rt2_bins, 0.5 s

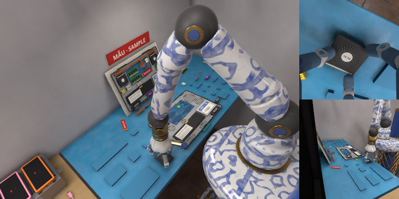R 367 157 28, 0 0 -100, 11 99 0, 53, tips 0 -32 146, 32 17 147, -32 17 147. Base. Camera 40 474 775, 56 -49 -67, -73 -67 -12

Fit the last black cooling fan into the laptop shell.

0 131 119 138 128 128 128 187 128 128 128 128 128 128 128 128 128 128 128 128
